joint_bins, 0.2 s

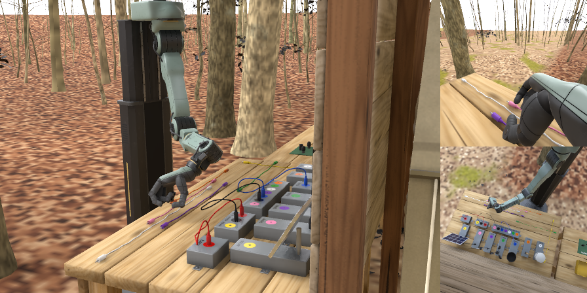R joints 24 23 69 -53 -85 130, 550 -419 51, 30 -50 -81, -79 -61 8, 17, tips 22 31 129, 23 80 130, 8 52 89, -13 49 79. Torso joints 688. Base. Camera 1784 -1373 625, -69 69 -23, 71 71 -2

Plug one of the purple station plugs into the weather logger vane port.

129 142 98 127 132 143 29 128 130 128 128 127 128 128 128 127 128 127 127 128 128 128 128
